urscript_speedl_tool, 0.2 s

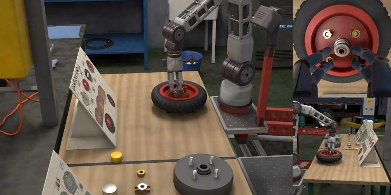R 118 763 1574, 4 100 0, 6 0 -100, 41, tips 18 -29 147, 18 28 147, -18 28 147, -18 -28 147. Base. Camera 866, 0 46 89, 100 1 0

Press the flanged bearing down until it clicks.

speedl(in_tool([0.012, 0.002, -0.025, -0.01, -0.04, 0.00]), a=5)
rq_move(172)
set_thumb([0.000, 0.000, 0.000])
set_index([0.000, 0.000, 0.000])
set_middle([0.000, 0.000, 0.000])
set_ring([0.000, 0.000, 0.000])
set_base([0.000, 0.000, 0.00])
